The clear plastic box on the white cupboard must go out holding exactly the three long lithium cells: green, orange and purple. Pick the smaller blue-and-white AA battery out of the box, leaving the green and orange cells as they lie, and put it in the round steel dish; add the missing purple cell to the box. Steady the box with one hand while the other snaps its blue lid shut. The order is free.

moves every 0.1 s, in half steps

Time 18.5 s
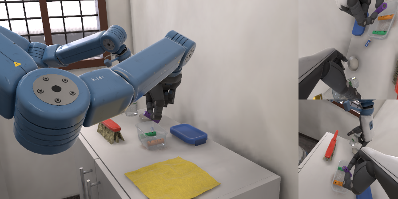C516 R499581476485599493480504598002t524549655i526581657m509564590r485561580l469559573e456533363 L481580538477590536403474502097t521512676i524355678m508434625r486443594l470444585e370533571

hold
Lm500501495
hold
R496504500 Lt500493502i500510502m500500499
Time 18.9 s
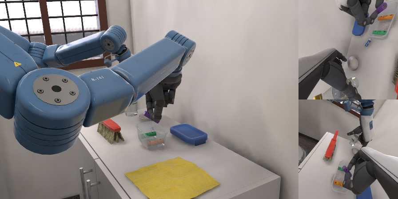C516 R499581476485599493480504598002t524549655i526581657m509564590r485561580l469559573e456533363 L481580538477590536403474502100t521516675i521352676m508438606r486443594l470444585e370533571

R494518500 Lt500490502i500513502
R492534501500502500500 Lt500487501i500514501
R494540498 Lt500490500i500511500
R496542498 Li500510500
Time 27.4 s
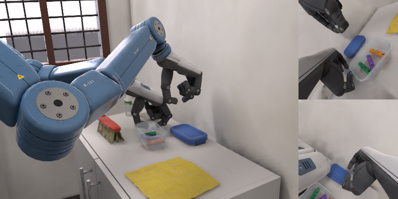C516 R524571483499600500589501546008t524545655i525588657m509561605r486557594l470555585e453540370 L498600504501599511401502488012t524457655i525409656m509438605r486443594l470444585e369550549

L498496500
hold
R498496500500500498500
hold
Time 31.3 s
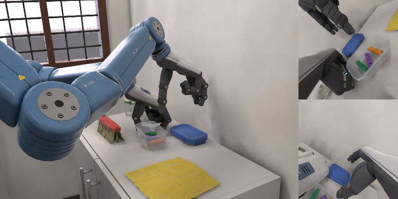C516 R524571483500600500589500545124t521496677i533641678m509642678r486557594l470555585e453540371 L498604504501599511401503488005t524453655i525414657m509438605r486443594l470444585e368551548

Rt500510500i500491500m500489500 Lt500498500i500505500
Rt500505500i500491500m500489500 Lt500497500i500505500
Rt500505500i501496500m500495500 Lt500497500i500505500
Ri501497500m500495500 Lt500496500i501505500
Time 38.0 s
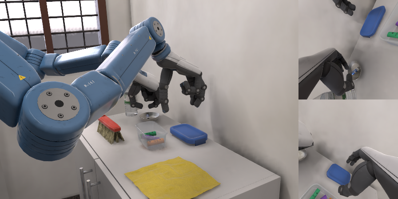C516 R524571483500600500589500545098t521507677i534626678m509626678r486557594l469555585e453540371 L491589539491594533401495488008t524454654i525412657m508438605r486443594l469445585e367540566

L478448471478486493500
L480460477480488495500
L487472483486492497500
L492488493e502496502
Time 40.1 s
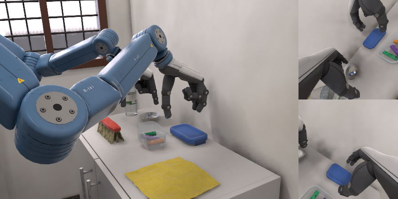C516 R526578484501600500589499545098t521507677i534626678m509626678r486557594l469555585e451542371 L486579529496600509402498479078t522502677i522367680m508438605r486443594l469445585e362544567

R518568505 L484480463467494488500t500490500
R512558505502502496500 L486482463465494488500t500494500i500505499
R506548504 L488488465465494490500t500496500i500503500
R500544502502500496500 L488496465465494488500i500501500
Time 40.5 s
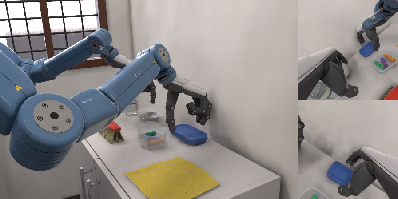C516 R529591485503600501589497545098t521507677i534626678m509626678r486557594l469555585e448546372 L484576519504599484403500475068t522494677i522372678m508438605r486443594l469445585e355551565

R500538500 L492502464463494488500t500494500i500505500m500500498r500500498l501500499
R496534500 L494508466463494488500t500499500i500501500m501500500r500499500l501500500
R496524500 L498512468463492488500t500497500i500503500
Ri500501500 L500520468465492488500t500502500i499500500m500500501r500500501e463530484
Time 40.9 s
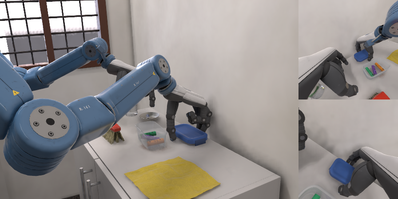C516 R529598485504600502589496545098t521507677i534626678m509626678r486557594l469555585e446548372 L484578510513590459405500470063t522491677i522375678m509438605r486443594l470444584e346559560

Rt500503500i500498500m500496500 L502526468465494488500e463524488
Rt500505500i500496500m500495500 L504532470465494486500e463530478
Rm500495500 L506538470465492486500e464536464
Rt500504500i500496500m500495500 L510542469465492488500
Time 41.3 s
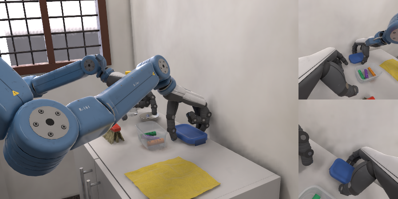C516 R529597485504600502589496545089t521511677i534623678m509621678r486557594l469555585e446549372 L487585502522576439406500466065t522492677i521374678m509438605r486443594l470445585e338566556

Rt500504500i500496500m500495500 L510538475469494490500
Rt500504500i500496500m500495500 L507530482477494491500
Rt500499500i500496500m501500500 L501516490488496493500
Ri500496500m500501500 L500506494
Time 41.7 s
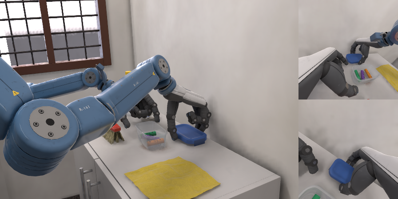C516 R529597485504600502589496545084t522513677i534618678m509618678r486557594l469555585e446548372 L489590499527565429407500464065t522492677i521374678m509438605r486443594l470445585e334570551

Ri500495500
Rt500501500i500501500 L498498500
Rt500509500i500498500m500496500r500500498l501500498
Rt501516499i499495499m500493499r500500496l501501496
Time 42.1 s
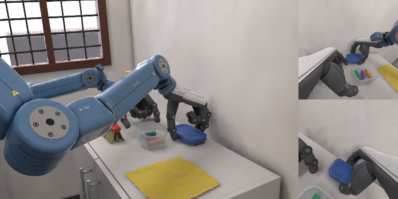C516 R529597485504600502589496545082t521514677i534617678m509617678r486557593l470556584e446548372 L489590499528565430407500463065t522492677i521374678m509438605r486443594l470445585e334570550

Rt501518499i499491499m500491499r500500496
R498486500r500500496l501501496 L499504490
R498468500t501518499i499489500m500490499r500500496l501501496 L504514476
R498442500r500500496 L508520465
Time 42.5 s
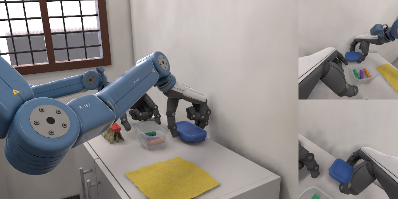C516 R529593485504600502589496545080t522515677i533616678m509616678r486557587l470557579e446548372 L490592495527565430407500464065t522492677i521374678m509438605r486443594l470445585e335571548

R498422500r500501496l500501497e526474502 L510522467
R484416497500502500500i500491499r500501496l500501497 L508520469
R459426491500504502500 L506520474500498500500t500499500
R433454484498506502500t501519498r500501496l500501497 L503514482t500496500i501503500
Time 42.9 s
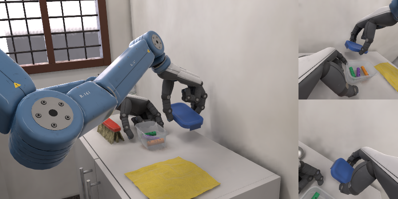C516 R524578484504600503590495543080t522515677i534616678m509616678r486558583l470558575e449544370 L492597489528565430407500463064t522492677i521374678m509438605r486443594l470445585e337572543

R414482479498508502500 Lt500495500i501504500
R406500478498508502500 Lt499495500i500504500
R406504478498508502500r499502498l500501498 L498498502t500495500i500505500
R421504483498508502500 Lt500496500i500505500
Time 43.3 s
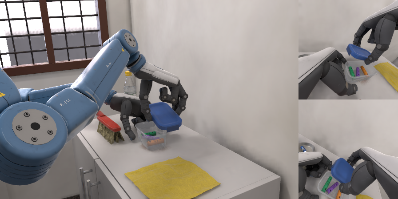C516 R506577479505600502593495537080t522515677i534616678m509616678r486559580l469560572e443547363 L492597489528565430407500463055t522486677i521381678m509438605r486443594l470445585e337572542

R441504488498506502500 Lt500496500i500505500
R465502492 Lt500496500i500505500
R484500497 Lt500496500i500505500
Lt500496500i500505500
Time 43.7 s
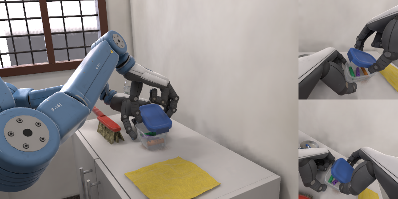C516 R500578478504600502593495535080t522515677i534616678m509616678r486560579l469560572e440549361 L492598489528565430407500463047t522481677i522387678m509438605r486443594l470445585e337572542

Lt500496500i500505500
Lt500496500i500505500
Lt500496500i500505500
Lt500496500i500505500
Lt500499500i500501500
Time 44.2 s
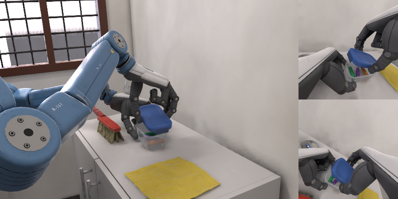C516 R500578478504600501593496535080t522515677i534616678m509616678r486560579l469560572e441549361 L492598489528565430407500463041t522477677i522392678m509438605r486443594l470445585e337572542

R494498500e504494498 Lt500493499i500508499m500500498r500500498l500500499
R490496499500498500500e504494496 Lt500486498i501514498m500501495r500500496l500500496
R488496495 Lt501483498i502518497r500500496l501500496
R488498495 Lm500500495r500500496l501499496
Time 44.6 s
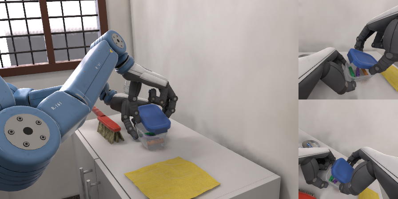C516 R499578477504600501593496536080t522515677i534616678m509616678r486560579l469560572e441548360 L492598489528565430407500463038t521475676i521393678m509439601r486443591l470444581e337572542

R488500495 Lt501481497i502519496m500500495r500500496l501499496
R490504497 Li502519497r500500496
R492506499 Lm500500496r500499496l500499497
R496508500 Lm501500496r500499496l500499497
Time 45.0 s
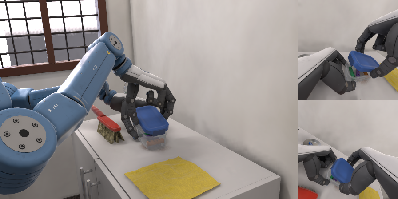C516 R497579477504600501593496536080t522515677i534616678m509616678r486560579l469560572e440548359 L492598489528566430407500463038t521475677i522394678m509439596r486443586l470443577e337572542

R498508502
R498510502 Lm500499496r499499496l500499497
R496510500
R496508500
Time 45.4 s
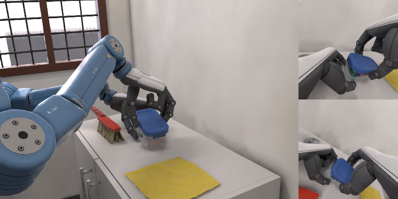C516 R497582477504600501593496536080t522515677i534616678m509616678r486560579l469560572e439549359 L492598489528566430407500463038t521475677i522394678m509438591r486442581l469442573e337572542

R496508502 Lm500498498r500498499l500499499
R498508504
R496510504
R496510502 Lr499498499
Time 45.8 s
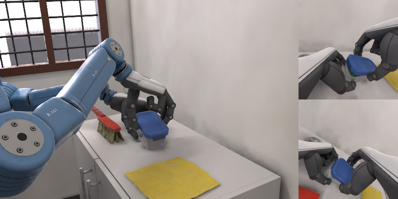C516 R497584477504600501593496536080t522515677i534616678m509616678r486560579l469560572e438550359 L492598489528566430407500463039t521475676i522394678m509436589r486440580l469441573e337572542

R496510502
R496508502
R496508504
R496510502
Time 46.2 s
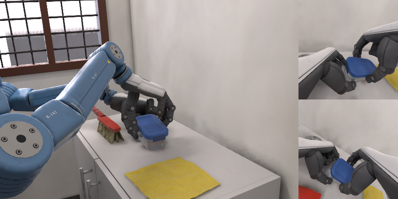C516 R497586478504600501593496536080t521515676i534616678m509616678r486560579l469560572e437551359 L492598489528566430407500463039t521475676i522394678m509436589r485439580l469441572e337572542

R496510502
R496510502
R498512500
R498512500
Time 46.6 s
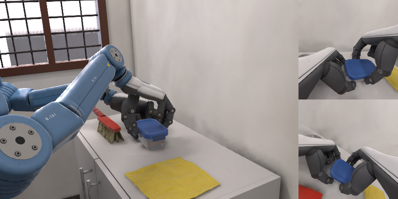C516 R496588478504600501593496536080t521515676i534616678m509616678r486560579l469560572e437551359 L492598489528566430407500463039t521475676i522393678m509436589r485439580l469441572e337572542

R498498500
R498496500
hold
hold
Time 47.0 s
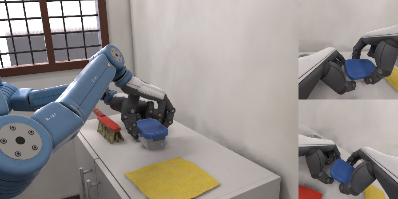C516 R497588478503600501593496536080t521515676i534616678m509616678r486560579l469560572e437551360 L492598489528565430407500463039t521475676i522393678m509436589r485439580l469441572e337572542

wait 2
Rt502522498i499490499m499490498r500501500
R498504500t503528497i498486499m499487497
R498510500t503529497m499486497
R498514500
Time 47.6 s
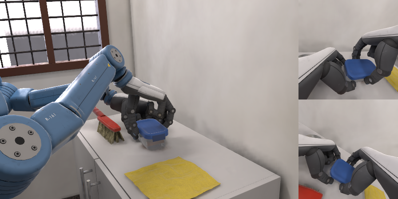C516 R497588478503600501593496536079t521515676i533615678m508615677r486561579l469560572e436552360 L492598489528566430407500463039t521475676i522393678m509436589r485439580l469441572e337572542

R498518500t503530497
R498524500
R496528498t502530497m500487498
R496528498
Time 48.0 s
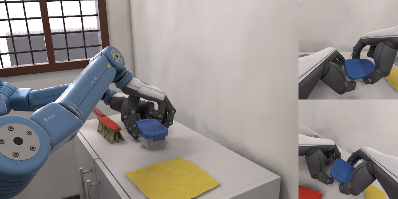C516 R497589478504600502593496536079t521514676i533615678m508615677r486561579l469560572e436552360 L492598489528566430407500463039t521474676i521393678m509436589r485439580l469441572e337572542

R496528498
R496530498
R496526500
Rt501527496i500483498m500486498
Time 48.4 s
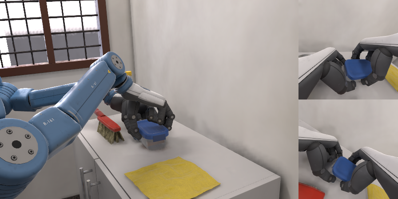C516 R496594478503600501593496536066t522524676i533611678m508610676r486561579l469560572e435553359 L492598489528565430407500463039t521474676i522393678m509436589r485439580l469441572e337572542

Rt501525496i500483498m500487498
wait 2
Rt501520497i499488498m500490498
Rt501508499i500495499m500496499
Rt501500500i500501500m500501500
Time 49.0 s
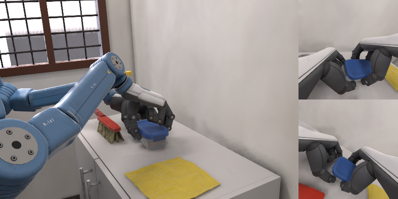C516 R496594478504600501593496536068t521521676i534611678m509609677r486561579l469560572e435553359 L492598489528566430407500463039t521474676i521393678m509436589r485439580l469441572e337572542

Rt500500501
Rt500501500i500501500m500501500
Rt500501500i500501500m500501500
Rt500499499i500502500m500503500
Rt500494500i500507500m500507500r500499502l500499502
Rt500489500i500510500m500510501r500496505l501496504
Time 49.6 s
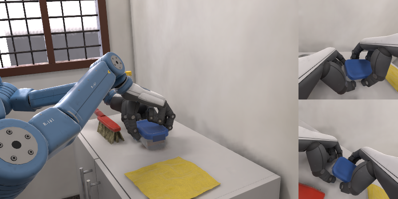C516 R496594478504600501593496536079t521517676i534617678m509616677r486560581l469559573e435553359 L492598489528566430407500463039t521474676i522393678m509436589r485439580l469441572e337572542

Rt500487500i500511500m500511501r500498508l501498505
Rt500489500i500510500m500511501r500499505l501498508
Ri500507500m500509500r500500503l501499506 Lt502482497
Rr500500503l501499506
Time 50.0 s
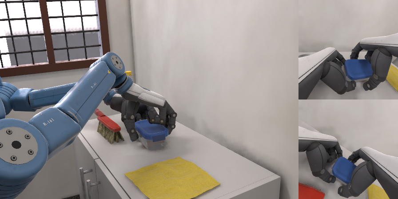C516 R496594478504600501593496536103t521504676i534629678m509628678r486558587l469556581e435553359 L492598489528566430407500463039t521475676i522393678m509436589r485439580l469441572e337572542

Rr500500503l500500503
Rr500500503l500500502
Rr500500503l500500501
R498496500r500500503
R498482500
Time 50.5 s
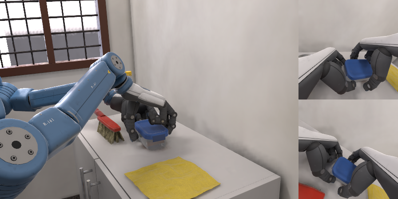C516 R496593478504600501593496536105t521503676i534630678m509630678r486558592l469556584e435553359 L492598489528566430407500463039t521475676i522393678m509436589r485439580l469441572e337572542

R498466500
R498450500
R496444498
R495440492
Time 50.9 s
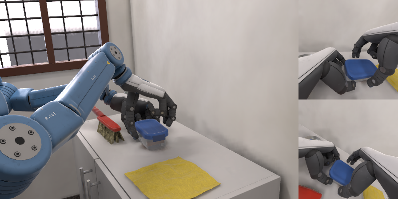C516 R496585478504600502593496536105t521503676i534630678m509630678r486558593l469556584e437551359 L492598489528565430407500463039t521475676i522393678m509436589r485439580l469441572e337572542

R495438486
R492434474
R490432463e518468473
R490442465
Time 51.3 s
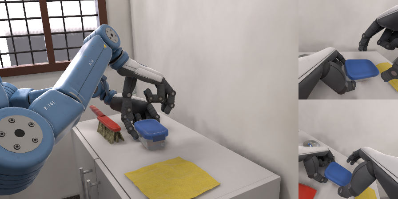C516 R495571473504600502593495536105t521503676i534630678m509630678r486558593l469556584e440546356 L492598489528565430407500463039t521475676i522393678m509436589r485439580l469441572e337572542

R492458474
R495478488
hold
hold
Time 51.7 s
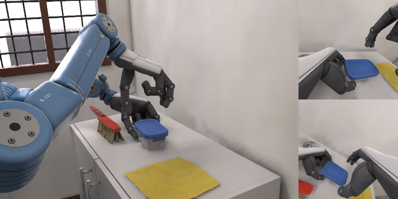C516 R495566469504600502593496536105t521503676i534630678m509630678r486558593l469556584e441544353 L492598489528565430407500463039t521475676i522393678m509436589r485439580l469441572e337572542

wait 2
Lt501490499i500511499
Lt500499500i500501500
Lt500501500i500499500
hold
Lt500501500i501500500
Li500499500
Lt500504500i500496500
